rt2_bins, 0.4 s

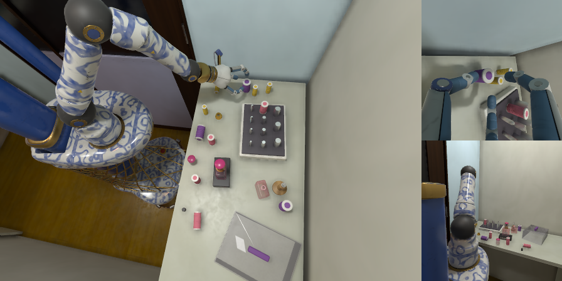R 611 225 94, 72 28 -63, 61 -68 40, 54, tips 0 -35 146, 30 17 146, -30 17 146. Base. Camera 578 -327 831, -11 35 -93, 99 3 -10

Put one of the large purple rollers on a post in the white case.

0 130 131 125 128 127 129 158 128 128 128 128 128 128 128 128 128 128 128 128
